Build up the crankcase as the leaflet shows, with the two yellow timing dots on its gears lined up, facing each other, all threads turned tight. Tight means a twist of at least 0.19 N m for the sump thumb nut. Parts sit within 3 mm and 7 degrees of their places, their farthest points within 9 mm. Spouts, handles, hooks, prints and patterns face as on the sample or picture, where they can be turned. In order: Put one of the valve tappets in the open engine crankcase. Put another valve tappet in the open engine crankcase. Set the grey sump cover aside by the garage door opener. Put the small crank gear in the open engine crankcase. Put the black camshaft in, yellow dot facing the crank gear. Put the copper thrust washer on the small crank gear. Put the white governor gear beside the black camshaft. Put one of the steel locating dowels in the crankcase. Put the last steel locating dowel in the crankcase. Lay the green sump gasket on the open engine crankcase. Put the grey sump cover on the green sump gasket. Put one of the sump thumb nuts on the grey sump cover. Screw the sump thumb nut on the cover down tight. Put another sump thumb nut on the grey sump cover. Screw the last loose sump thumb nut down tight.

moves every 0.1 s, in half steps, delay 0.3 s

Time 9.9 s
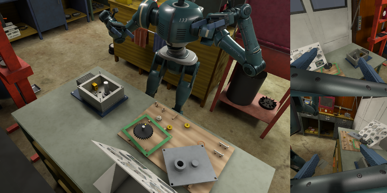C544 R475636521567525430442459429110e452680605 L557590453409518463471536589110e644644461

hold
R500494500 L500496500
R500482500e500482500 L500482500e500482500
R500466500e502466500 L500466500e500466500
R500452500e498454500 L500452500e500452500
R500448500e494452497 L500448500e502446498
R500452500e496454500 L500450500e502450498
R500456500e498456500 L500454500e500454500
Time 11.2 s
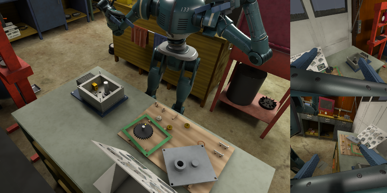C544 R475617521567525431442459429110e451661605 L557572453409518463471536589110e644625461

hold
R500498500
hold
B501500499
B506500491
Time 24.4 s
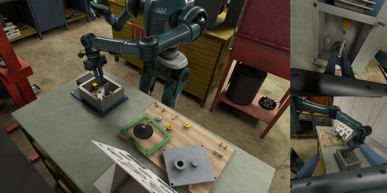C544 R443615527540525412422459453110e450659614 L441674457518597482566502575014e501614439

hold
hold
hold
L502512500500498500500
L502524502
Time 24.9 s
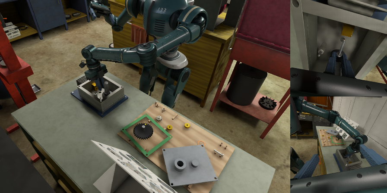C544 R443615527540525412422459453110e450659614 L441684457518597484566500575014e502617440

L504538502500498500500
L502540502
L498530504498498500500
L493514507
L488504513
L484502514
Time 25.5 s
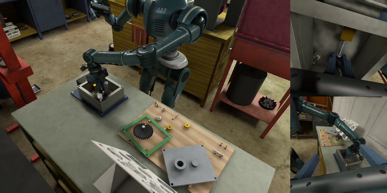C544 R443615527540525412422459453110e450659614 L442691457518597484565500576014e501621441

L482500516
L480500518
L482500516
L484500514
hold
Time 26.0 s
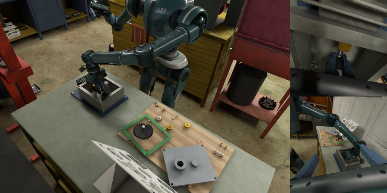C544 R443615527540525412422459453110e450659614 L438692461519597483564501577015e497622447

L496500501
hold
hold
L500500500500500500509
hold
hold
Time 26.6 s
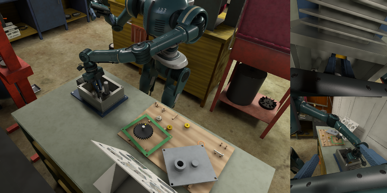C544 R443615527540525412422459453110e450659614 L435692463519597483564501577014e496622450

hold
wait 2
L500484500
L498464500500500502503
L498434500495500505500
L498410498489502507500
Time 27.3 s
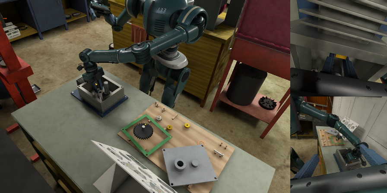C544 R443615527540525412422459453110e450659614 L435692463519597483564501577023e496621450

L499392494483502510500
L503390490480504512500
L527402473478504513500
L554422456478504513500
L574448443478504513500
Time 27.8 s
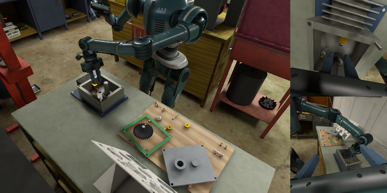C544 R443615527540525412422459453110e450659614 L435671462512596474565512575026e498608443

L584472436478504513500
L591488433478502513500
L593498431478502511500
L593504431481502510500
L593508433483504510500
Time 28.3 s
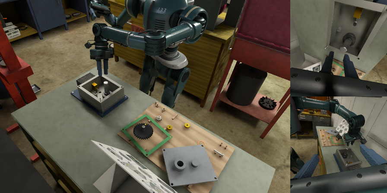C544 R443615527540525412422459453110e450659614 L452655449497589455565536568026e515598425

L593512435485504510500
L593514435485502508500
L593516435487500504500
L592518437492500503500
L592520439494502503500
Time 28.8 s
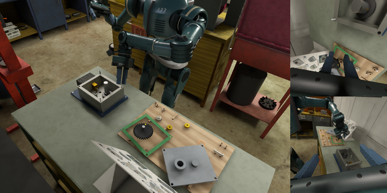C544 R443615527540525412422459453110e450659614 L476657431486580442562553558026e542597412

L594522439
L594522439
L594522437500500498500
L594522439504500497500
L596524439507498495500
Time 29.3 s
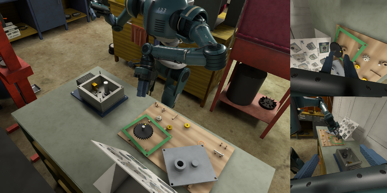C544 R443615527540525412422459453110e450659614 L500661414483576438560558554026e576602411

L596522441509498493500
L596524441511498491500
L596524441515498490500
L596524441518498488500e563516558
L596524441518498488500
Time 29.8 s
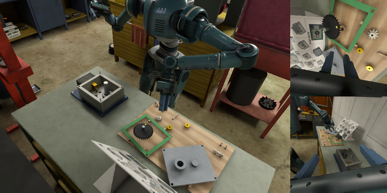C544 R443615527540525412422459453110e450659614 L525668398487580442563552558026e608606425

L596524443520498486500
L598524443520498484500
L597524445522498485500
L597524445522498485500
L598524443522498485500e495502495
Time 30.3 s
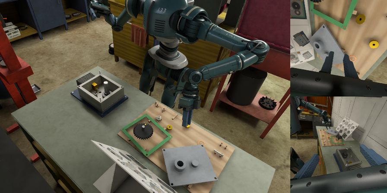C544 R443615527540525412422459453110e450659614 L551674382498590456566534567026e620608436

L596526443520498484500e488502486
L591528445520498486500e481498477
L582540454518498486500
L567550462513498490500
L539548477507498493500
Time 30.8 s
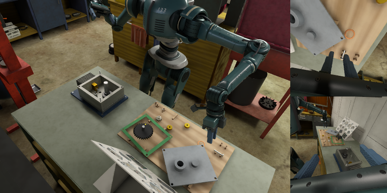C544 R443615527540525412422459453110e450659614 L576681367512596475568511572026e619608434

L515538492502500496500
L502522500
hold
hold
hold
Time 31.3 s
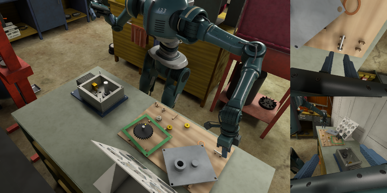C544 R443615527540525412422459453110e450659614 L588692360518597484568499574026e613607428

L498508500
L498518500
L500524500
L500522500
L500514500
L500504500
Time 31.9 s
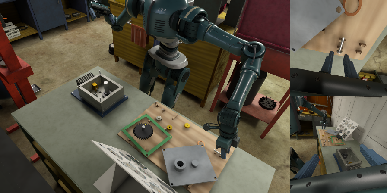C544 R443615527540525412422459453110e450659614 L588695360518597484568499574026e611607427

hold
L500500500500500500497
hold
L500500500500500498497
hold
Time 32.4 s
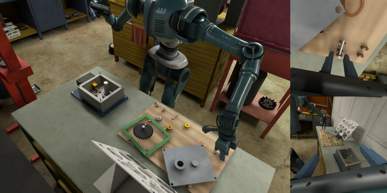C544 R443615527540525412422459453110e450659614 L588698360518597484568499574026e611607427

L500500500500500500497
hold
L500500500500500500497
hold
L500500500500500500497
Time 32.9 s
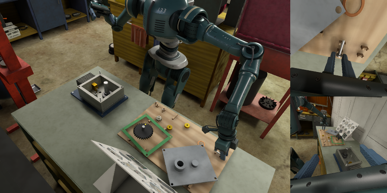C544 R443615527540525412422459453110e450659614 L588698360519597484568499574018e611607426

hold
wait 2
L500484500
L496468501500500502500
L478452513493500505500
L455442525487502506500
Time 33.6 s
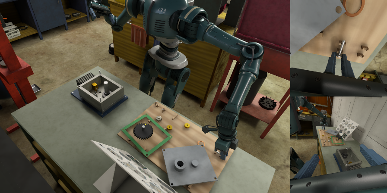C544 R443615527540525412422459453110e450659614 L588696360519597484568499574014e611607427

L431450538483502510500
L414464548480502514500e525512529
L407474553478504513500
L403476555476504515500
L402478557476504515500
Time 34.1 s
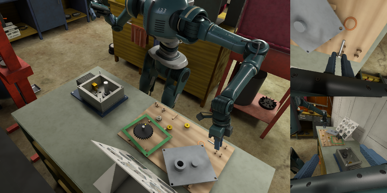C544 R443615527540525412422459453110e450659614 L574684368511595472568513572014e619608434

L403478555478502515500
L403478555478502513500
L405478555478502513500
L405478555480504512500
L404478557485502510500
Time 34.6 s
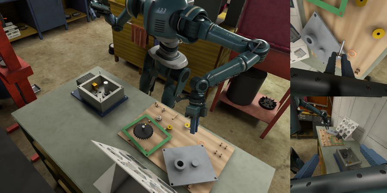C544 R443615527540525412422459453110e450659614 L549678383497588452567537564014e619608434

L404476557487502508500
L406476557487502508500e411488437
L406478557489500507500e393484437
L406478557493500505500e382482445
L406480559e373482454
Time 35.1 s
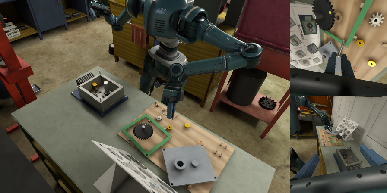C544 R443615527540525412422459453110e450659614 L524671398488579439564553556014e602606420

L408478559
L408478561504500499500
L408482561506500497500
L408482561509498495500
L410482563513498494500
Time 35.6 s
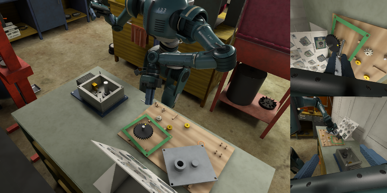C544 R443615527540525412422459453110e450659614 L500666414487577437563555555014e568601409

L410480563515498492500
L410482563517498490500e394486529
L409482565520498488500
L411482566522498489500
L411484566524498487500
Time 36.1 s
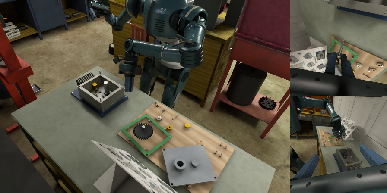C544 R443615527540525412422459453110e450659614 L476661431494584446565544562014e537599413

L411488566524498487500
L411500566524496487500
L416516562524496487500
L433548550524496487500
L456578533522496489500
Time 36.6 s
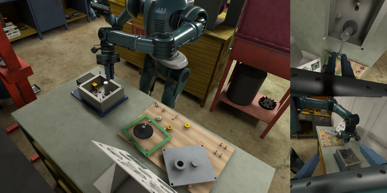C544 R443615527540525412422459453110e450659614 L452658449507593464567522571014e512599427

L480598516517498492500
L496598503513498494500
L502578498
L502550498
L500522498
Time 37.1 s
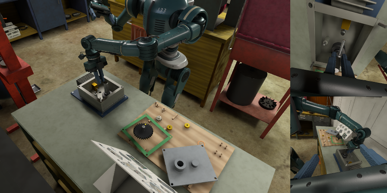C544 R443615527540525412422459453110e450659614 L442677457518597482566501575014e501612439

L500506498
hold
hold
L500512500
L500522500500498500500
L496524503
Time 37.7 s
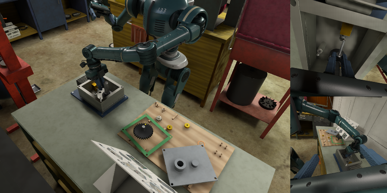C544 R443615527540525412422459453110e450659614 L442683457518597483566501575014e501616439

L491516507
L489508511
L486502512
L482500516
L480500518
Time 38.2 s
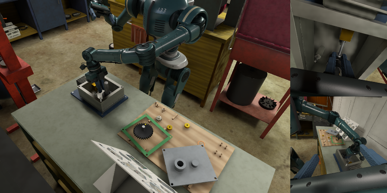C544 R443615527540525412422459453110e450659614 L441688458519597483566501575015e500618442

L480500518
L482500514
L489500509
hold
hold
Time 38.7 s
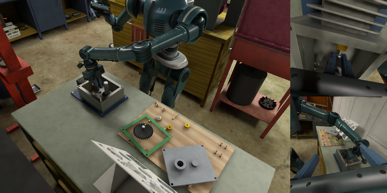C544 R443615527540525412422459453110e450659614 L436688463519597483566501575014e496619449

L500500500500500500509
hold
L500500500
hold
hold
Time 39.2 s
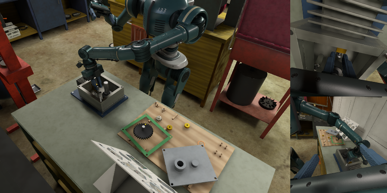C544 R443615527540525412422459453110e450659614 L435688463519597483566501575023e495619449

hold
L500486500
L500468500498496502536
L498444498491488507500
L499428496486480512500
L499418496482476514500
L499418494480474516500
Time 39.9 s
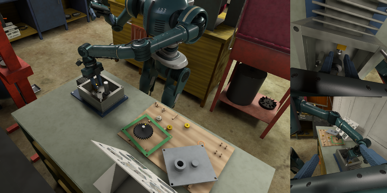C544 R443615527540525412422459453110e450659614 L435682463517597481563504578037e496615447

L508430483480474518500
L520446472482474518500
L529460461482472518500
L534470454481474520500
L538478450483474520500
